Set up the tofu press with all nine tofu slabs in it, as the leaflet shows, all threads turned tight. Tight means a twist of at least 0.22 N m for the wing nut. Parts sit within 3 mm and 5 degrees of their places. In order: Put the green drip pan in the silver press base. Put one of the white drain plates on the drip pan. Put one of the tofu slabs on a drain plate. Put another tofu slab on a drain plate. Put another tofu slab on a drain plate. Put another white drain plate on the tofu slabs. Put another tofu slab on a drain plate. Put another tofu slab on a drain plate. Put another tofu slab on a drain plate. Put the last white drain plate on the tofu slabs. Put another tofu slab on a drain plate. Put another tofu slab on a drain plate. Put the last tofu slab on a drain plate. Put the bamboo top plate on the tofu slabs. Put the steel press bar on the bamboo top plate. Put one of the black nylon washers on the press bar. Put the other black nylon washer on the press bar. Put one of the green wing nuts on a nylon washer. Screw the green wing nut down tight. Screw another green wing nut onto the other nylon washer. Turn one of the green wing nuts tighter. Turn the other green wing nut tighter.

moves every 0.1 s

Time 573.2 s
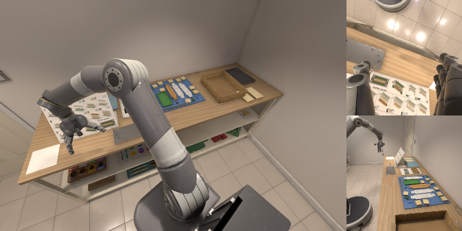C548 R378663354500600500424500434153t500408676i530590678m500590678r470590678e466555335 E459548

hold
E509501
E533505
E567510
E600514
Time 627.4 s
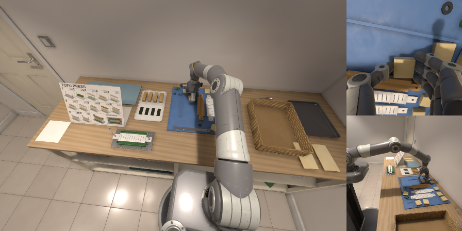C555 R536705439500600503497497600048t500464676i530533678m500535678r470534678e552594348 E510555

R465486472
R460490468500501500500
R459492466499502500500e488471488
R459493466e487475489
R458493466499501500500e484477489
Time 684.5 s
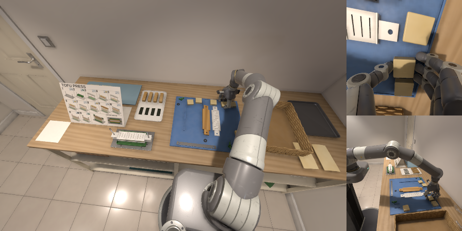C555 R605712428500600503501497600050t500462676i530535678m500536678r470536678e584598340 E510555

hold
Ri500498500m500497500r500498500
R500498500
R499487499r500497500
R496475498t500503500
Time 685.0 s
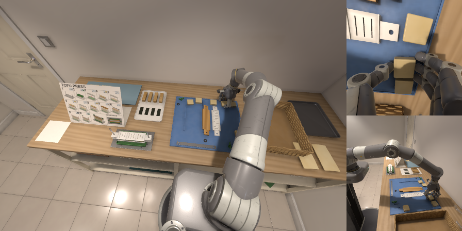C555 R604708428500600503501497600048t500464675i530533678m500535678r470535678e584596339 E510555

R482475494t500504500m500497499
R465484488i500499500
R454491485m500496499r500497499
R451493484499501500500e484472494
R451494484
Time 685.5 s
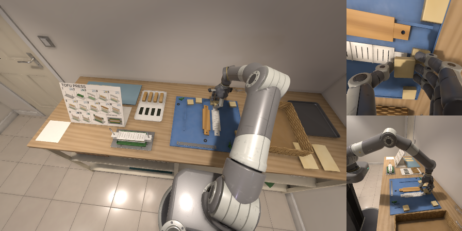C555 R583701421500600503502497600046t500465676i530533678m500534678r470534678e578579336 E510555

R452495484m500497500r500498500
R450495484500501500500t500502500m500498500r500499500
R450494484
R451494484t500501500m500499500
R451495484499501501500
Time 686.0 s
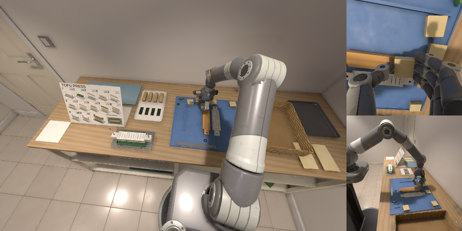C555 R556698412501600503503496600046t500465676i530532678m500534678r470534678e565567334 E510555

R451495483i500501500
R451495483r500499500
R452495484500501500500r500500501
R452495484r500500501
R451495484r500499500e478491496
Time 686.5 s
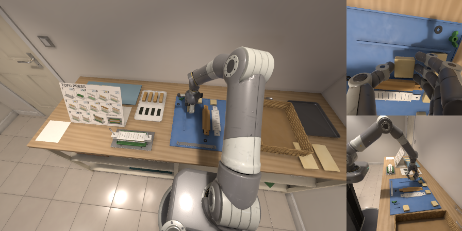C555 R529696403500600503505497600046t500465676i530533678m500534678r470534679e551560331 E510555

R451495484r500499499e478493496
R451495484e476494495
R451495483499501500500e475494495
R451494484
R451494484500501501500
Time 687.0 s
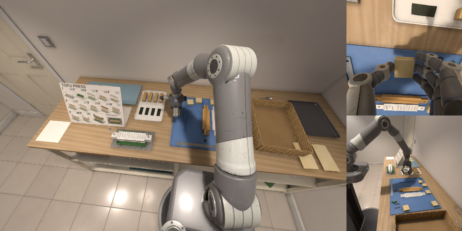C555 R502693394500600503506497600046t500465676i530533678m500534678r470534678e538557329 E510555

R451495484
R451495484
R451495484500501500500
R451495483
R452495482
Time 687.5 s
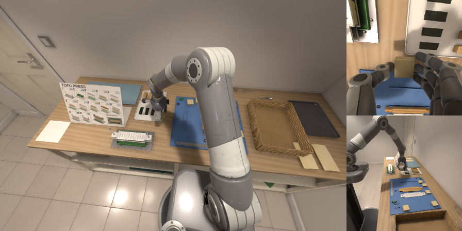C555 R475690385500600503507497600046t500465676i530533678m500534678r470534678e523556325 E510555

R453495480
R455496476500501500500
R459496470
R464496464
R469497460500501501500e485493485
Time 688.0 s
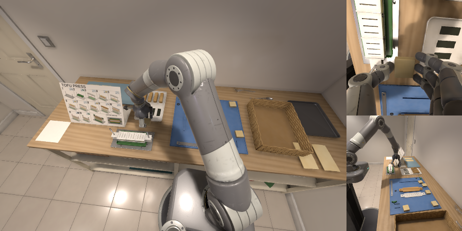C555 R452688369500600503509497600046t500465676i530533678m500534678r470534678e510555319 E510555

R476498456e488490483
R481499455500501500500e489489482
R487499462e492491484
R493499472e496493488
R498499486e499496494
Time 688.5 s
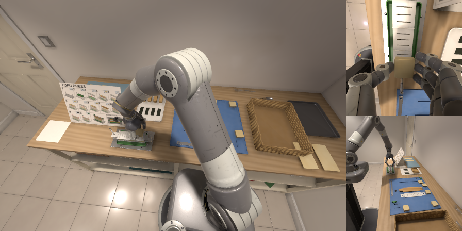C555 R444688350500600504510496599046t500465676i530533678m500534678r470534678e505550310 E510555

Re500499499
hold
hold
R500511500500499500500
R500522500
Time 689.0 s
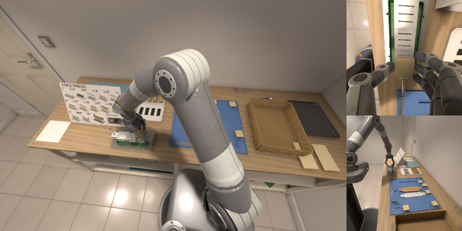C555 R444691349500600503509497600046t500465676i530533678m500534678r470534678e504551311 E510555

R500523500500499499500
R500517501t500501500m500499500
R500509500t500501500m500499500
R501504499t500499500i500501500m500501500r500501500
R500501500t500498500i500503500m500502500r500503500
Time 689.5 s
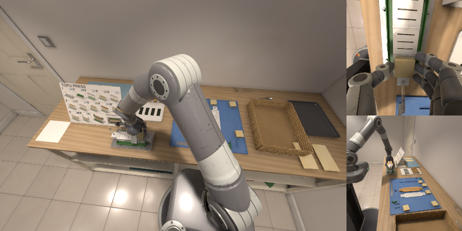C555 R444698349501600503509497600047t500464676i530534678m500535679r470535678e500555313 E510555

R500500500t500496500i500504500m500504500r500504500
Rt500495500i500505500m500505500r500505500
Rt500493500i500505500m500505500r500505500
Rt500495500i500504500
Rr500502500
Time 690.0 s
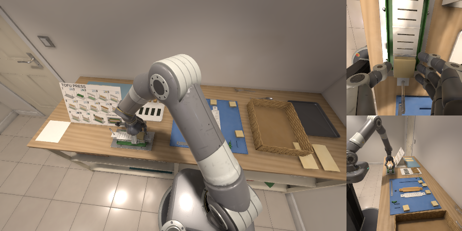C555 R444698349501600503509497600059t500458676i530540678m500540678r470540678e500555313 E510555

R500497500
R500485500
R503473500t500498500i500502500m500502500r500502500
R515471501
R529476502
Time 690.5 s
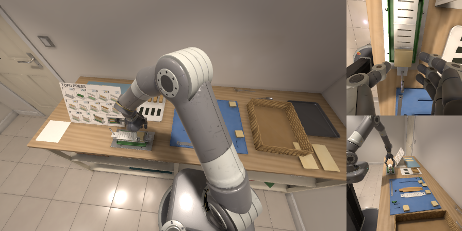C555 R449687350501600504508496600063t500456676i530542678m500542678r470542678e505549310 E510555

R542487504500500500500
R549497505
R552501507
R552502510500499500500
R551502514
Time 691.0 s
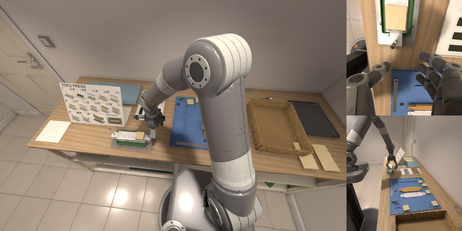C555 R475686354500600504508496600063t500456676i530542678m500542678r470542678e520541307 E510555

R550504518e527498507
R548505522
R548506523
R547505524
R547505524501499499500
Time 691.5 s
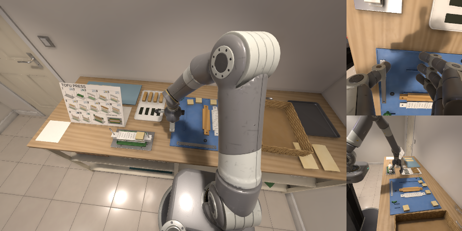C555 R502688366500600504507496600063t500456676i530542678m500542678r470542678e534541312 E510555

R547505524
R547506524
R547506525
R547505524
R547505524501500500500
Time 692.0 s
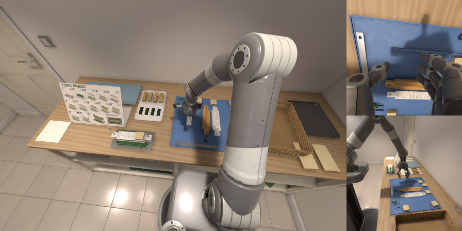C555 R528692379501600505506495600063t500456676i530542678m500542678r470542678e547545317 E510555

R547505524
R547506524
R546505525
R546505524501499500500
R547505524e529516508
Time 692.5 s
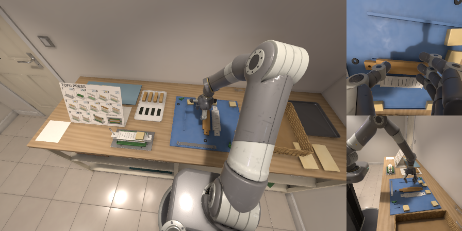C555 R554695393500600506505494600063t500456676i530542678m500542678r470542678e561552322 E510555

R547505524
R547506524
R546506524
R546505524
R546505524501499500500
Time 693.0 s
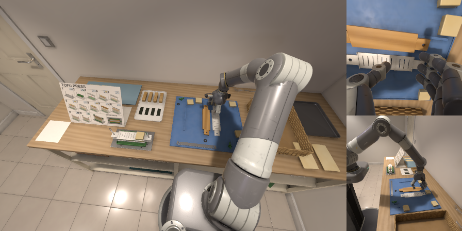C555 R579698406500600506505494600063t500456676i530542678m500542678r470542678e575563327 E510555

R547505524
R547506524
R547506525
R547506525
R546505524
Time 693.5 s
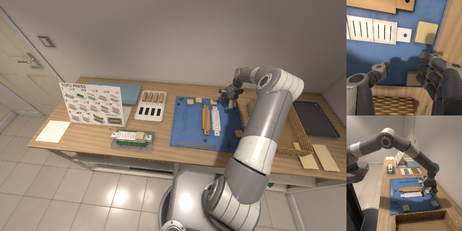C555 R605701420500600506504494600063t500456676i530542678m500542678r470542678e586579332 E510555

R545505523502500499500
R542506521
R529510515
R515512509
R505508504
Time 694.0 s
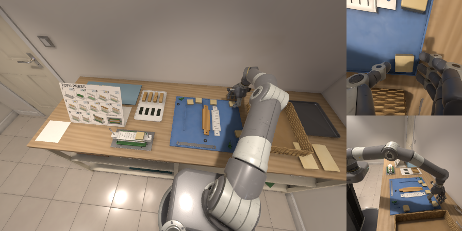C555 R621706428500600507504493600063t500456676i530542678m500542678r470542678e590598337 E510555

hold
hold
R500500500500499500500
hold
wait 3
R499499500
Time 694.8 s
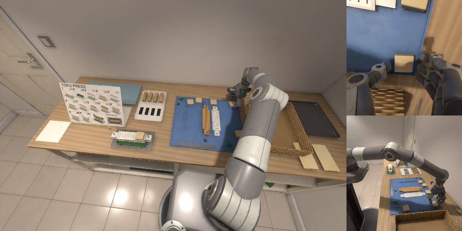C555 R621706428500600507503493600063t500456676i530542678m500542678r470542678e591599337 E510555

hold
hold
hold
R500501501500501500500
R500503501
R499505500
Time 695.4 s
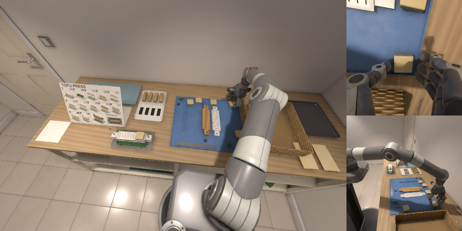C555 R621706428500600507504493600063t500456676i530542678m500542678r470542678e590600337 E510555

R499506499
R500506499
R500505500
R500505500
R500505500t500501500i500499500m500499500r500499500
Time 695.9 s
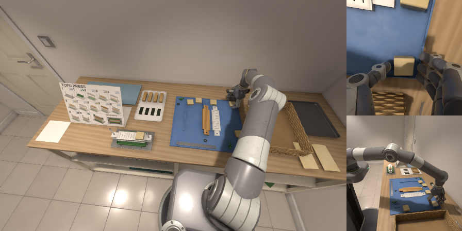C555 R621709428500600507504493600063t500456676i530542678m500542678r470542678e590601338 E510555

R500505500t500505500i500495500m500495500r500495500
R500504500
R500503500t500505500i500495500m500494500r500495500
Rt500505500i500495500m500494500r500495500
Rt500505500i500495500r500495500
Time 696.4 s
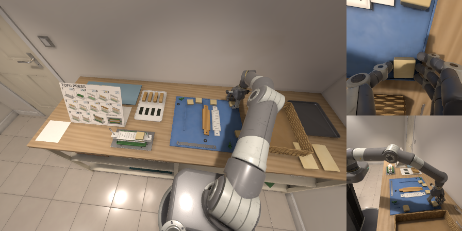C555 R621711428500600507504493600053t500461676i530537678m500536679r470537678e590603338 E510555

Rt500504499i500498500m500498499r500499500
Rt500504499i500499500m500498499r500499500
Rt500505499i500499500m500497499r500498500
hold
R500492500m500496500
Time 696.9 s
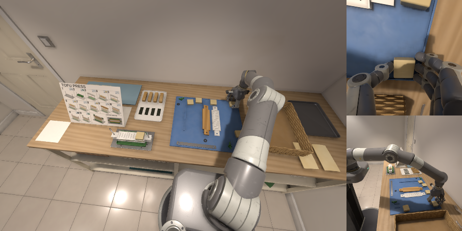C555 R621711428500600507504493600048t500464676i530533678m500535678r470535678e590603338 E510555

R500479500r500497499
R489474496t500504499
R471479490i500499499m500496499e495462491
R457485486e491459491
R452489484500501500500
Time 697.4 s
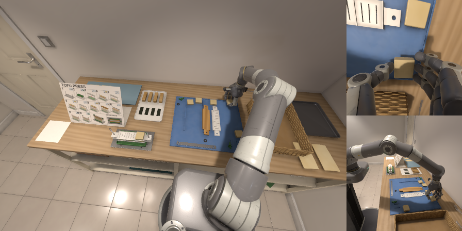C555 R610701425501600508504492600046t500464676i530532677m500534678r470534678e588587334 E510555

R451492484
R452493484
R451493484
R451492483
R451492483
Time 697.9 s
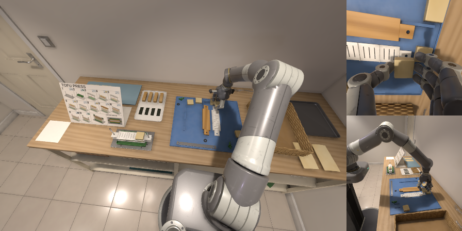C555 R583697416501600508505492600045t500465676i530532677m500533678r470533677e577569331 E510555

R451493484499501500500
R451493484
R451492484
R452492484
R452493484e480487494
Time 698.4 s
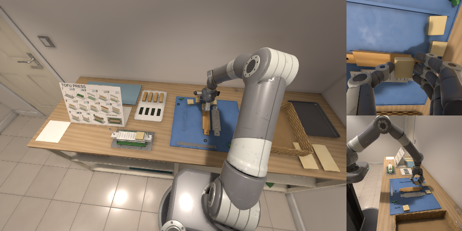C555 R556693407501600508506492600045t500465675i530532677m500533678r470533677e563559328 E510555

R451493484
R451493484
R451492484500501501500
R451492484
R451493483
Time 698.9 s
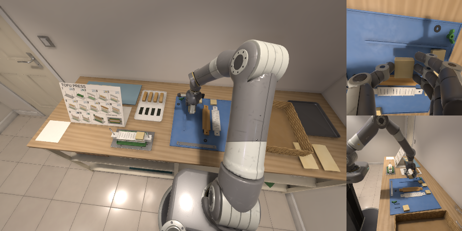C555 R529689398500600508507492599045t500465675i530532677m500533678r470533677e550552324 E510555

R451493483499500500500
R451493484
R451493484
R452493484
R452492484
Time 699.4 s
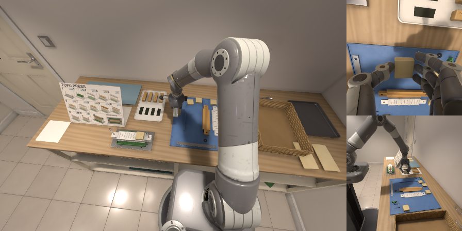C555 R502685389501600507507493599045t500465675i530532677m500533678r470533677e536549321 E510555

R451493483
R452494482500501500500
R452496481
R453497480e479501496
R454499478
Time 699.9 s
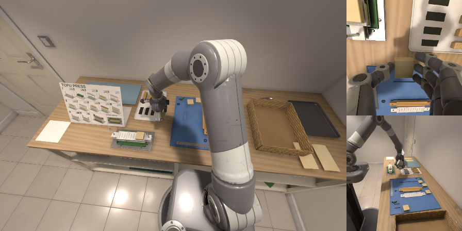C555 R476683379501600507508493599045t500465675i530532677m500533678r470533677e523548317 E510555

R454501476500500501500
R454502475
R455503474
R456504473500501500500
R457505472
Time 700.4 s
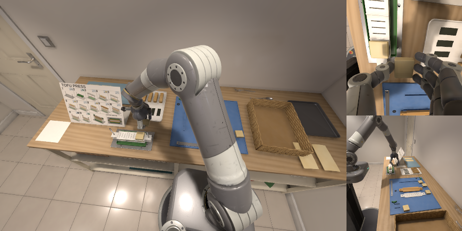C555 R450684365501600507509493599045t500465675i530532677m500533678r470533677e509551314 E510555

R457506472
R458506472
R464505477
R473503482
R484502489
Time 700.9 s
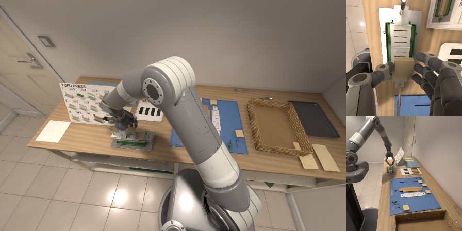C555 R430687352501600507509493599045t500465675i530532677m500533678r470533677e496555310 E510555

hold
hold
hold
hold
hold
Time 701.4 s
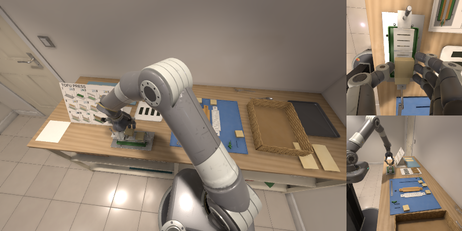C555 R428687351500600507509493599045t500465675i530532677m500533678r470533677e495555309 E510555

R501499499
hold
hold
hold
R500511500500501500500
R500522500
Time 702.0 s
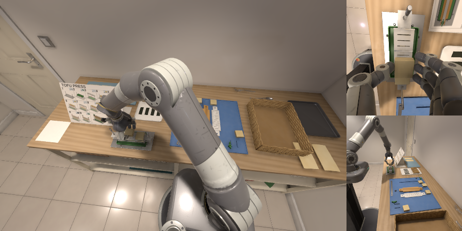C555 R428689351500600507510493599045t500465675i530532677m500533678r470533677e494556310 E510555

R499523501
R499517501t500501500m500498500r500499500
R501510499m500499500
R501504499501500500500t500499500i500501500m500501500r500501500
Rt500498500i500502500m500502500r500503500
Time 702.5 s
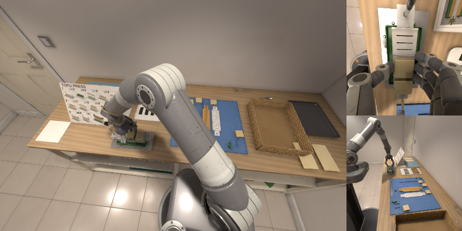C555 R428697351501600508510492599045t500465676i530532677m500533678r470533678e491560312 E510555

Rt500496500i500504500m500504500r500504500
Rt500495500i500505500m500505500r500505500
Rt500494500i500506500m500506500r500505500
Ri500505501
hold
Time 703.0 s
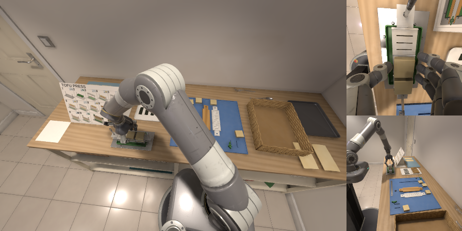C555 R428697351501600508510492599058t500459676i530539677m500540678r470539678e491560311 E510555

R500498500t500498500i500502501
R500487500
R502474500t500497500i500502500m500502500r500503500e512487496
R511467500i500502500
R522467501
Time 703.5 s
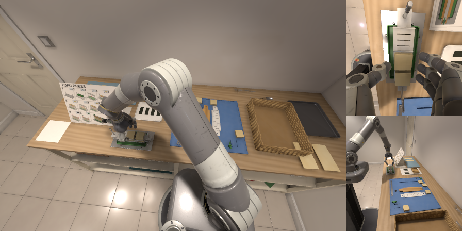C555 R430688351501600508510492599062t500456676i530541678m500542678r470542677e496555309 E510555

R535473502
R545480502499500499500
R550486502
R551489503499499500500
R551494503
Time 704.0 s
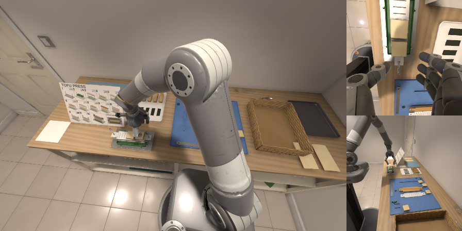C555 R454677352500600508509492599064t500455676i530542678m500542678r470543677e513541304 E510555

R552499503499499499500
R552504503
R551507503
R551509502499500500500
R551509502499499500500
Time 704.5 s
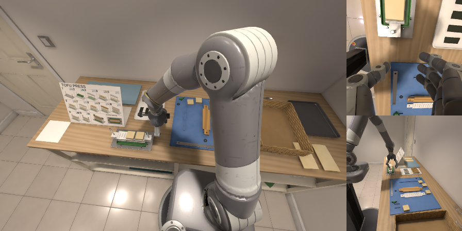C555 R482679353500600507508493599064t500455676i530542678m500542678r470543677e526536301 E510555

R551509503
R552509502
R552509502499499499500
R551509502
R551509503e525500504
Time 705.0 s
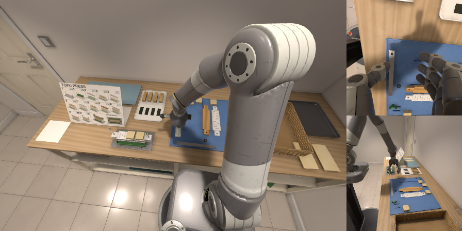C555 R510684355500600506506494600064t500455676i530542678m500542678r470543677e538534301 E510555

R551509503500500500500e526501504
R551509502499500500500
R551509502
R551509503500499500500
R551509503500499500500
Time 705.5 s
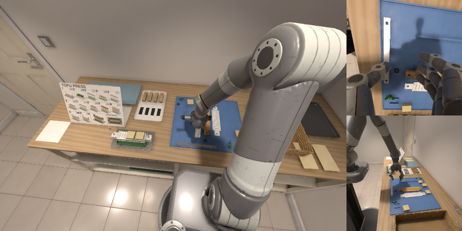C555 R539689356500600505505495600064t500455676i530542678m500542678r470543677e553536303 E510555

R552509502
R551509502
R551509503500499499500
R551508503
R551509502499500500500
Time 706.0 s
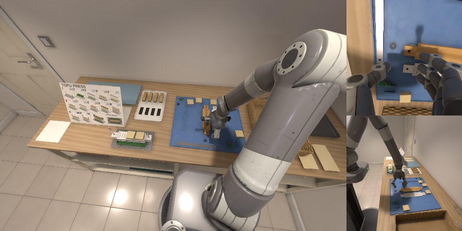C555 R567694357500600504504496600064t500455676i530542678m500542678r470543677e568540305 E510555

R551509502
R552509502500499499500
R551509502500499499500
R550509503
R551509503500499500500
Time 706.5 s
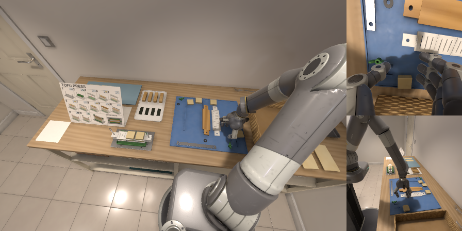C555 R595700359500600503503497600064t500455676i530542678m500542678r470543677e584547305 E510555

R550509502
R546509502e528516496
R532511502500500499500e520515500
R518513501
R506509501
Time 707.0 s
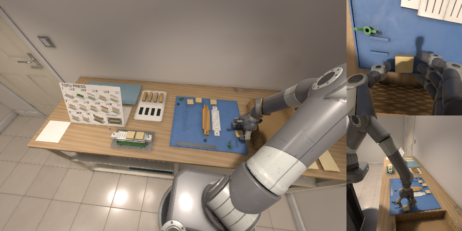C555 R615706360499600503502497600064t500455676i530542678m500542678r470543677e597555304 E510555

hold
hold
hold
hold
hold
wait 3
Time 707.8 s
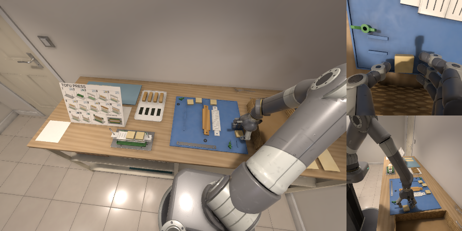C555 R616706360500600503502497600064t500455676i530542678m500542678r470543677e597556304 E510555

R500501500
R499503500
R499504500
R500505500
R500505500
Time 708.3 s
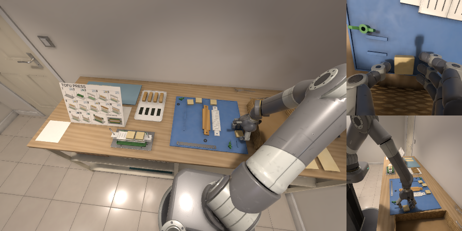C555 R616708360500600503502497600064t500455676i530542678m500542678r470543677e598557305 E510555

R500505500
R500505500500499500500
R500505500
R500505500t500505500i500495500m500495500r500492500
R500505500r500490500
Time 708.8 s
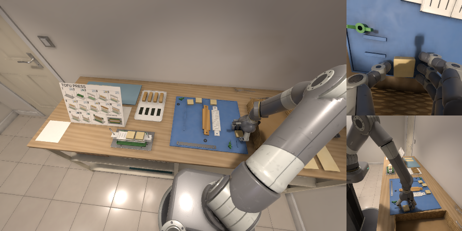C555 R615711360500600503501497600061t500457676i530540678m500541678r470540678e598559307 E510555

R500504500i500495500m500495500r500496500
Rt500505500i500495500m500495500r500496500
Rt500505500i500495500m500495500
hold
Rt500502500i500499500m500499500r500499500
Rt500503499i500500499m500499499r500499500
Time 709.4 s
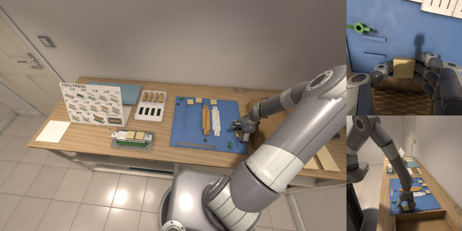C555 R616712360500600503501497600050t500462676i530533678m500535678r470535678e599559307 E510555

hold
R499492500t500504500i500498500m500497500r500497500
R499479500t500503500m500497500
R488473500
R470477501500501500500t500503500m500497500
